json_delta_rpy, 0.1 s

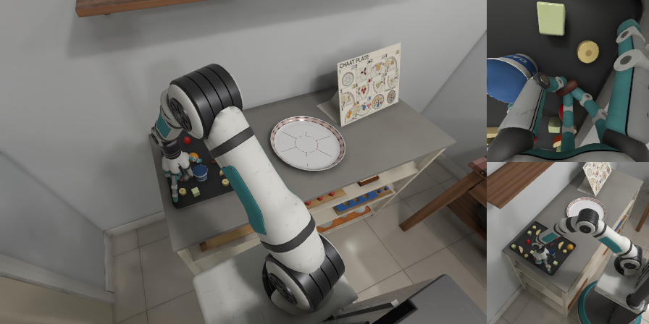R 595 157 859, 0 0 -100, 72 70 0, 15, tips 0 -17 146, 101 -33 138, 8 12 146, -9 13 147, -100 -32 140. Base. Camera 11 156 1639, 55 -26 -79, -43 -90 0

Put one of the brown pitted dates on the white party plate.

{"arm": {"position": {"x": 0.0, "y": -0.4, "z": 10.5}, "grip": 0.00, "index": {"index_x": -2.4, "index_y": 0.6, "index_z": 1.3}, "little": {"little_x": 1.2, "little_y": 0.5, "little_z": -0.1}}}
